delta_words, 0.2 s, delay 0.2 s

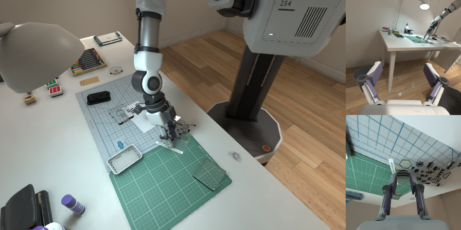R -12 509 363, 30 92 -23, 44 8 90, 32. L 713 443 150, -99 7 -13, -14 -14 98, 96. Camera 532, -1 73 68, 100 1 0

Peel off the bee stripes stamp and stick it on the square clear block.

R right 2 up 5 away 4 tipnear 10 tipleft 5 close 5 L right 0 tipaway 0
